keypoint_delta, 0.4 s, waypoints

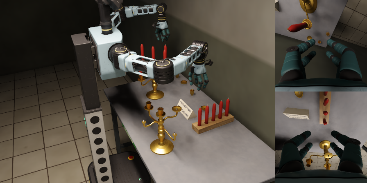R 280 768 1380, 0 100 0, 44 0 -90, 50, tips 19 -33 131, 19 33 131, -19 33 131, -19 -33 131. L 133 705 1990, 0 100 -1, -62 1 78, 28, tips 19 22 131, 19 -22 131, -19 -22 131, -19 22 131. Base. Camera 1828, -3 50 87, 100 7 0

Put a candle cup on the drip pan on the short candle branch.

R500500500498500504502500496t500500500i500501500m500500500r500500500 L499627563489500479511500526t500501500i500500500m500500500r500500500 B500500500
